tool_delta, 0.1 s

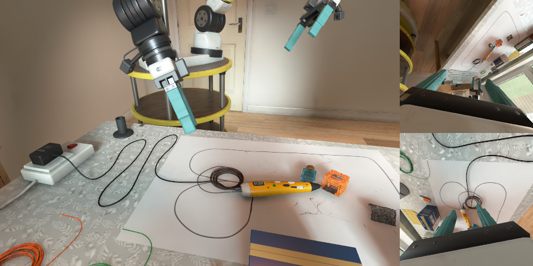R -31 218 465, 36 90 -24, 0 26 97, 56. L 314 81 775, -58 67 -47, 22 -42 -88, 110. Camera 368, -2 46 89, 100 4 0

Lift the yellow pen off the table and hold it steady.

R459480539498505498500 L500500500500500500500
